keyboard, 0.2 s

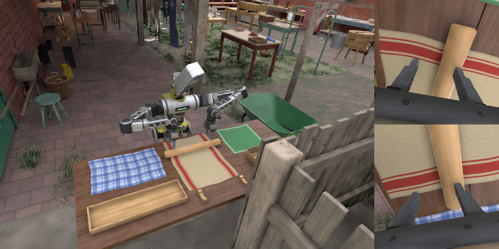R -62 1003 1255, 0 100 0, 40 0 -92, 62. L 212 1003 1378, 0 100 0, 40 0 -92, 62. Base. Camera 1079, 3 55 83, 100 -5 0

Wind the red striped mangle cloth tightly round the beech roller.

B -19 0 0.0
